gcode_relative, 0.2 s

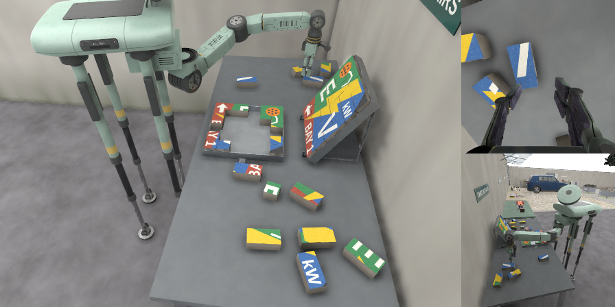R 836 136 99, -1 -1 -100, -52 -85 1, 61. Base. Camera 287 -1160 858, 8 70 -71, 99 -13 -2

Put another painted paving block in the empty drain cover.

G91 G1 X26.5 Y12.9 Z-4.8 A-0.2 B0.1 C7.4 S60.8
